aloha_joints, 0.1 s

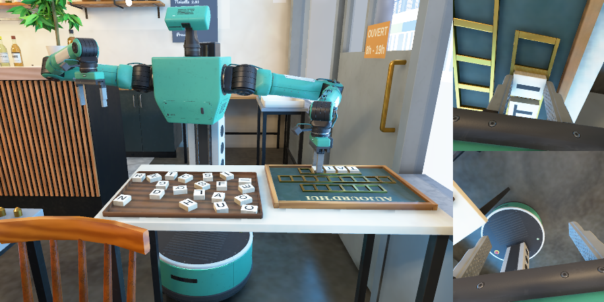R joints 108 70 -84 133 -70 102 -104, 387 -299 255, 0 0 -100, -18 -98 0, 110. L joints 110 114 -118 122 78 -86 -67, 306 579 33, 1 0 -100, -97 -23 -1, 43. Torso joints 568. Base. Camera 1423 530 429, -92 -25 -30, -26 97 -1
[1.924, 1.989, -2.056, 2.122, 1.363, -1.501, -1.168, 0.39, 1.888, 1.223, -1.471, 2.317, -1.216, 1.781, -1.818, 1.00, 0.568, 0.000, 0.000, 0.000]

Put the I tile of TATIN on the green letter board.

[1.923, 1.989, -2.057, 2.121, 1.362, -1.500, -1.168, 0.48, 1.888, 1.223, -1.471, 2.317, -1.216, 1.781, -1.818, 1.00, 0.568, 0.000, 0.000, 0.000]
